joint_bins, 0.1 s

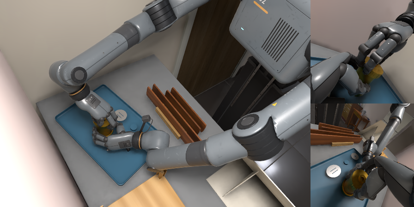R joints 59 18 -36 42 82 -94 -99, 615 -103 105, 0 -1 -100, -54 84 -1, 58, tips 16 9 123, 27 84 125, 6 83 124, -13 40 59. L joints 67 18 -123 51 -64 -36 -109, 615 -101 50, 17 -91 -37, -98 -19 1, 48, tips 16 -14 123, 26 -78 124, 6 -79 125, -14 -43 57. Torso joints 746. Base. Camera 723 313 832, -35 -45 -82, -87 47 12

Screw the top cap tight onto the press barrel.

114 135 134 153 124 140 158 115 128 128 128 128 128 128 128 128 128 128 128 128 128 128 128 128 128 128 128 90 128 128 128 128 128 128 128 128 128 128 128 128 128 128 128 128
